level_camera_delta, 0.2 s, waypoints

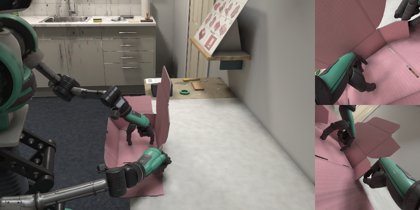R 20 583 733, 51 74 44, 37 -65 66, 0, tips 14 39 125, 17 50 125, 6 44 73, -10 40 65, -21 39 59. L -60 598 902, 1 100 0, -100 1 -9, 46, tips 14 -5 124, 15 -88 125, 6 -44 75, -10 -40 66, -22 -39 59. Base. Camera 1415, 0 43 90, 100 -1 0

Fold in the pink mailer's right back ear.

R478492510485503497500t500504499i500501500m500500499r500500500l500500499 L499506500500500501501t502500501i501499500m500500499r500500500l501499499 B500500500
